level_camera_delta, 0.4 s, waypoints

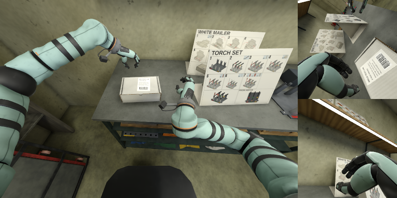R 143 307 337, -10 47 88, 58 -69 43, 20, tips 13 23 104, 18 55 105, 4 55 105. L -90 300 464, 2 97 22, -98 7 -20, 26, tips 13 -20 105, 18 -59 105, 4 -58 105. Base. Head 0 43. Camera 489, 0 78 63, 100 0 0

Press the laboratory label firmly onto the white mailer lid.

R501500501500500500499t500500500i500500500m500500500 L494493496499500500501t500500500i500500500 B500500500
